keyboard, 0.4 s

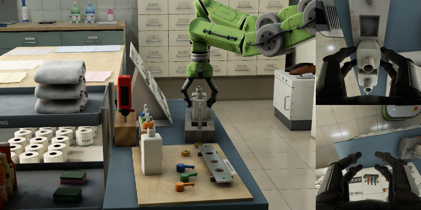R 181 349 1898, 0 100 0, -9 0 -100, 30, tips 18 -23 147, 18 23 147, -18 23 147, -18 -23 147. L 142 415 1598, 0 100 0, -100 0 7, 54, tips 18 35 146, 18 -35 146, -18 -35 146, -18 34 146. Base. Camera 519, 0 26 97, 100 1 0

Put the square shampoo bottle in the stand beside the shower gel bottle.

L> z18 thumb 0 7 0 index 0 -5 0 middle 0 -6 0 ring 0 6 0
